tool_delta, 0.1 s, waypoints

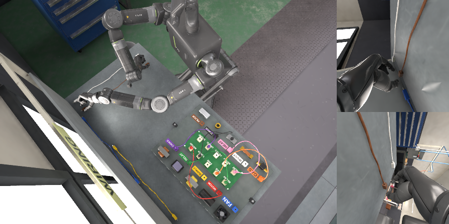R -160 1136 747, 62 61 50, -63 0 78, 16, tips 15 25 124, 15 69 125, 7 44 74, -10 40 66, -21 39 59. L -528 1136 439, -61 61 -50, 64 0 -77, 16, tips 15 -25 124, 15 -69 126, 6 -43 74, -10 -40 66, -21 -39 60. Base. Camera 1169, -1 94 33, 100 1 0

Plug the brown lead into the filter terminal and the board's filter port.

R501500500499501500499t500500500i500500500m500499499r500500499l500500500 L501500500499501500501t501501500i500500500m500500499r500500500l500500500 B500500500
